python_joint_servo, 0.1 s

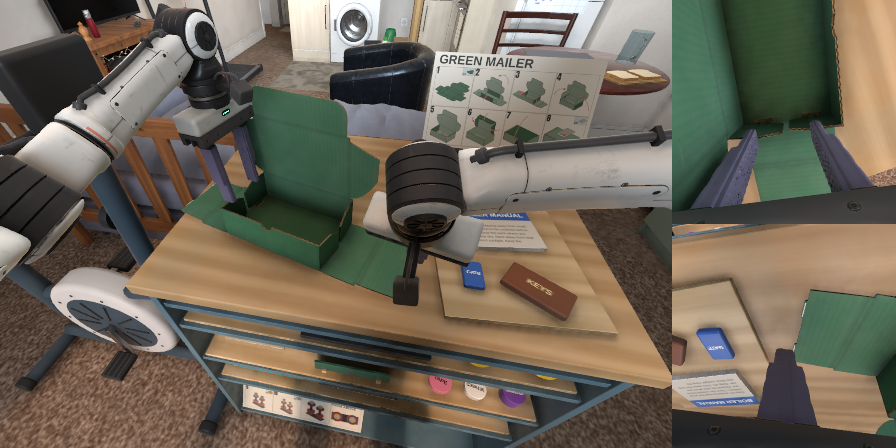R joints 99 23 -101 113 67 -92 112, 485 -100 51, 46 -20 -86, 37 93 -2, 0. L joints 79 20 -49 50 60 -108 89, 619 238 72, 1 -7 -100, -93 36 -3, 62. Torso joints 277. Base. Head 5 44. Camera 149 7 431, 72 6 -69, 9 -100 0
right.servo_j([1.727, 0.399, -1.761, 1.964, 1.172, -1.605, 1.954])
right.gripper.move(0.000)
left.servo_j([1.379, 0.358, -0.859, 0.868, 1.051, -1.883, 1.559])
left.gripper.move(0.062)
torso.move(0.277)
base.move(0.000, 0.000, 0.000)
head.move(0.089, 0.766)

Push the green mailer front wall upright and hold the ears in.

right.servo_j([1.711, 0.402, -1.772, 1.959, 1.159, -1.596, 1.952])
left.servo_j([1.359, 0.345, -0.877, 0.842, 1.041, -1.871, 1.552])
torso.move(0.276)
